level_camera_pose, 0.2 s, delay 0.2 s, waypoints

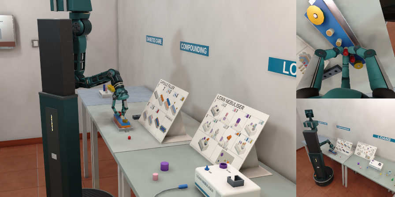R -164 584 2036, 0 100 0, -67 0 74, 15, tips 0 -16 152, 14 8 152, -14 8 152. Base. Camera 655, 0 23 97, 100 0 0
R459646759500600500433500574015t500500500i500500500m500500500 B500500500

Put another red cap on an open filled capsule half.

R459646759500600500433500574024t500495500i504502501m497502500
